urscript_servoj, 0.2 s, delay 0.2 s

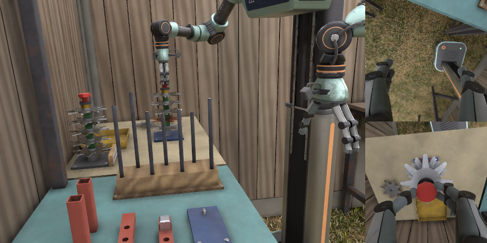R joints -9 53 116 52 -97 -53, 369 -404 271, -1 0 -100, 27 96 0, 34, tips 0 -27 145, 12 23 146, -12 25 146. L joints -53 69 131 39 -62 134, 201 362 188, 0 0 -100, 0 -100 0, 126, tips 0 75 145, 12 -74 147, -12 -74 147. Torso joints 932. Base. Camera 755 866 422, -33 -91 -25, -93 35 -5
servoj([-0.1606, 0.9212, 2.0273, 0.9163, -1.6995, -0.9306]) # right
rq_move(187) # right
set_thumb([0.000, -0.027, 0.145]) # right
set_index([0.012, 0.023, 0.146]) # right
set_middle([-0.012, 0.025, 0.146]) # right
servoj([-0.9319, 1.2017, 2.2928, 0.6800, -1.0900, 2.3387]) # left
rq_move(0) # left
set_thumb([0.000, 0.075, 0.145]) # left
set_index([0.012, -0.074, 0.147]) # left
set_middle([-0.012, -0.074, 0.147]) # left
set_torso([0.932])
set_base([0.000, 0.000, 0.0000])

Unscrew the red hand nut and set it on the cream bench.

servoj([-0.1520, 0.9176, 2.0213, 0.9135, -1.7011, -1.7979]) # right
rq_move(216) # right
set_thumb([0.000, 0.003, 0.132]) # right
set_index([0.012, 0.002, 0.138]) # right
set_middle([-0.012, 0.002, 0.138]) # right
servoj([-0.9271, 1.1963, 2.2908, 0.6826, -1.0944, 2.3321]) # left
set_base([0.000, 0.000, 0.0006])
